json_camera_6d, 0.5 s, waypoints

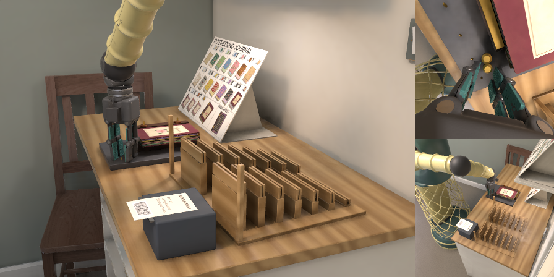R -220 35 1256, 1 95 31, 94 10 -32, 29. Base. Camera 463, 0 -95 -31
{"arm": {"position": [-0.220, 0.035, 1.256], "rotation": [0.332, -0.292, 0.897, 0.943, 0.096, -0.318], "gripper": 0.029}, "base": [0.000, 0.000, 0.000]}

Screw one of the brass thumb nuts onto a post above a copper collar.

{"arm": {"position": [-0.220, 0.035, 1.256], "rotation": [0.332, -0.292, 0.897, 0.943, 0.096, -0.318], "gripper": 0.010}, "base": [0.000, 0.000, 0.000]}
